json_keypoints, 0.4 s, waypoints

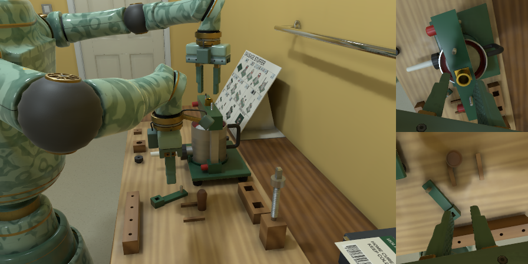R 442 -201 113, 0 0 -100, 0 -100 0, 25. L 568 2 256, 0 0 -100, 86 -50 0, 34. Base. Camera 412 -822 485, 14 91 -39, 99 -15 -1
{"right": {"points": [441.8, -201.3, 233.2, 442.1, -178.4, 113.3, 442.2, -223.2, 113.1]}, "left": {"points": [567.2, 1.5, 375.6, 591.2, -11.7, 255.6, 544.4, 15.5, 255.5]}, "base": [0.0, 0.0, 0.000]}

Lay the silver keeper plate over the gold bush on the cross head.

{"right": {"points": [441.7, -200.7, 233.3, 442.0, -178.0, 113.4, 442.2, -222.8, 113.2]}, "left": {"points": [551.2, 72.7, 387.8, 574.8, 59.6, 267.7, 527.9, 86.8, 267.8]}, "base": [-0.1, 0.0, 0.000]}
